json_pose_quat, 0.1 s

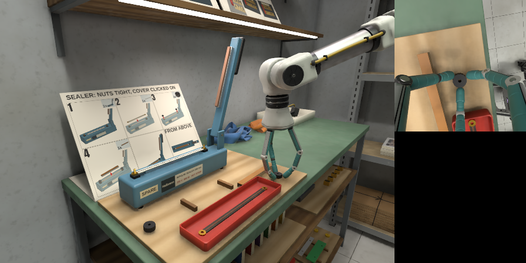R 440 -441 27, -7 -8 -99, -73 69 0, 25, tips 0 -19 200, 16 9 200, -17 10 199. Camera 198 204 342, 63 -73 -28, -76 -65 0
{"arm": {"position": [0.440, -0.441, 0.027], "rotation": [0.050, 0.394, -0.918, 0.022], "gripper": 0.025, "thumb": [0.000, -0.019, 0.200], "index": [0.016, 0.009, 0.200], "middle": [-0.017, 0.010, 0.199]}}

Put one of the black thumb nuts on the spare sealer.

{"arm": {"gripper": 0.006, "thumb": [0.000, -0.012, 0.200], "index": [0.011, 0.006, 0.200], "middle": [-0.012, 0.007, 0.199]}}
